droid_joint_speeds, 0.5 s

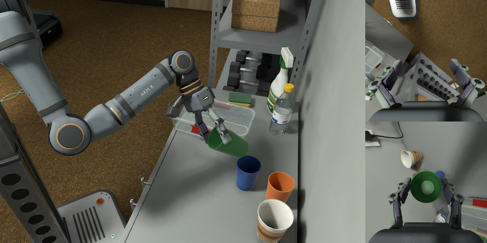R joints 4 33 108 -3 -100 -12, 474 -474 1102, 19 -59 -79, -14 78 -61, 71. L joints -1 136 118 132 -70 20, 403 337 1340, 0 0 -100, 0 100 0, 106. Torso joints 928. Camera 119 -948 1678, 35 67 -66, 88 -47 -1

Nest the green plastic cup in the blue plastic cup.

[-0.01, 0.00, 0.00, 0.00, 0.01, -1.90, 0.41, 0.00, 0.00, 0.00, 0.00, 0.00, 0.00, 0.00, 0.000]
